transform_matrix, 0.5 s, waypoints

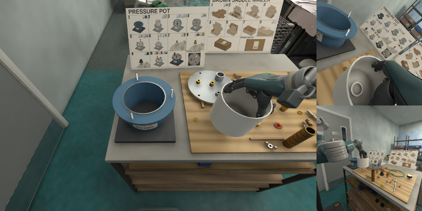R 402 -265 184, 1 -1 -100, 90 44 1, 96, tips 3 -3 124, 22 119 118, 4 118 125, -10 40 66, -21 39 60. Base. Head 0 52. Camera 126 -5 537, 62 0 -78, 0 -100 0
matrix: -0.435 0.900 0.010 0.402 0.900 0.436 -0.005 -0.265 -0.009 0.006 -1.000 0.184; gripper: 0.096; thumb: 0.003 -0.003 0.124; index: 0.022 0.119 0.118; middle: 0.004 0.118 0.125; ring: -0.010 0.040 0.066; little: -0.021 0.039 0.060
base: 0.000 0.000 0.000
head: 0.000 0.901

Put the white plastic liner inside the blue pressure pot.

matrix: -0.488 0.873 0.007 0.421 0.873 0.488 -0.004 -0.184 -0.006 0.004 -1.000 0.265; thumb: 0.003 -0.033 0.110; index: 0.024 0.131 0.109; middle: 0.003 0.133 0.117
